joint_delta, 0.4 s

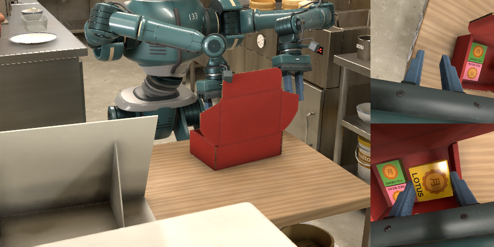R joints 110 13 -111 79 -77 72 -124, 544 -24 111, 20 3 -98, 13 -99 0, 55. L joints 103 60 -95 116 80 -75 68, 492 233 136, 43 -7 -90, 14 -98 14, 27. Torso joints 334. Base. Camera 1891 -652 680, -87 34 -36, 36 93 0

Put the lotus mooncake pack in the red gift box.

R496480503481502500504496 L499501500500500501500500 B500500500
